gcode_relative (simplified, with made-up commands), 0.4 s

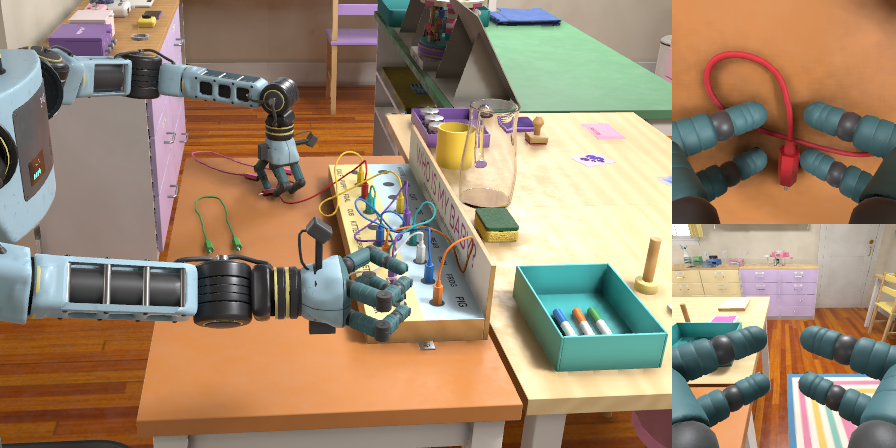R 642 -458 226, 100 0 0, 0 -100 1, 19, tips 19 -18 109, 19 18 109, -19 18 109, -19 -18 109. L 512 373 -7, 0 0 -100, 46 -89 0, 21, tips 19 19 109, 19 -18 109, -19 -19 110, -19 19 110. Base. Camera 461 -1283 696, 10 90 -42, 100 -9 2

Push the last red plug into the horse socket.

T1 G91 G1 X0.5 Y0.2 Z-0.2 A0.0 B0.0 C0.0 S18.7
T2 G91 G1 X10.6 Y1.5 Z1.7
T2 M100 (thumb) 0.0 -3.1 -2.4
T2 M100 (index) 0.0 -0.2 -1.3
T2 M100 (middle) 0.0 3.1 -1.6
T2 M100 (ring) 0.0 -3.7 -2.4
